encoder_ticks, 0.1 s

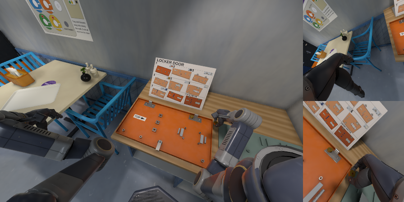R joints 35 15 14 103 13 -84 -25, 405 -465 80, -1 0 -100, 93 -37 -1, 9, tips 15 31 124, 15 64 125, 6 45 63, -10 41 57, -21 41 51. L joints -12 50 55 113 -17 -114 -53, 449 350 222, 0 0 -100, -100 0 0, 96, tips 15 12 123, 21 -106 124, 4 -106 125, -13 -107 122, -28 -104 102. Torso joints 606. Base. Camera 112 -16 668, 67 -13 -73, -19 -98 0
2443,2214,2208,3225,2191,1087,1758,9,15,31,124,15,64,125,6,45,63,-10,41,57,-21,41,51,1914,2616,2675,3336,1859,750,1441,96,15,12,123,21,-106,124,4,-106,125,-13,-107,122,-28,-104,102,606,0,0,2048

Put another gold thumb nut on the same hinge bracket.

2406,2232,2141,3179,2150,1140,1847,0,16,43,120,17,51,121,6,45,62,-10,42,56,-21,41,52,1914,2616,2676,3336,1859,750,1441,96,15,12,123,21,-106,124,4,-106,125,-13,-107,122,-28,-104,102,607,0,0,2048
